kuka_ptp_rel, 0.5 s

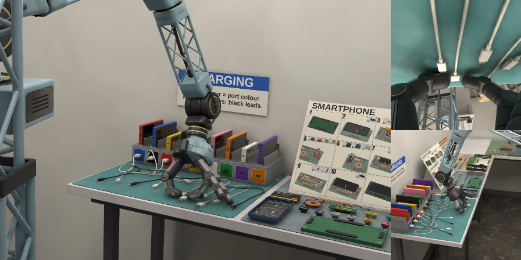R joints 28 64 -8 92 -5 52 82, 505 -366 8, -48 10 -87, -36 -93 9, 18, tips 0 -22 157, 30 125 157, 0 20 160, -30 125 157. Torso joints 644. Camera -938 -542 495, 97 10 -20, 12 -99 5

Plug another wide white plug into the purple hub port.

PTP_REL {A1 -0.03, A2 -0.09, A3 0.00, A4 0.02, A5 0.01, A6 0.07, A7 0.00}
GRIP(6.2)
SET_thumb({thumb_x 0.0, thumb_y 5.3, thumb_z 0.0})
SET_middle({middle_x 0.0, middle_y -7.7, middle_z -0.5})
